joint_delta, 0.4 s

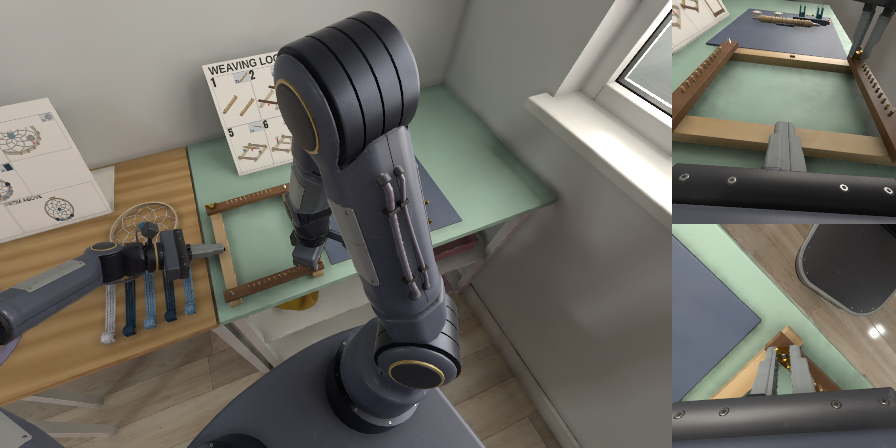R joints -40 36 -45 131 11 23 134, 334 -194 46, 0 0 -100, -60 80 0, 12. L joints 21 72 29 79 20 51 60, 508 -21 31, -16 -90 -41, -98 18 -1, 0. Torso joints 482. Base. Head -35 56. Camera 28 -41 704, 46 -32 -83, -57 -82 0

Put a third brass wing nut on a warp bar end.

R497499497498500504503527 L494501485500489486505500 T499 B500500500 E500500
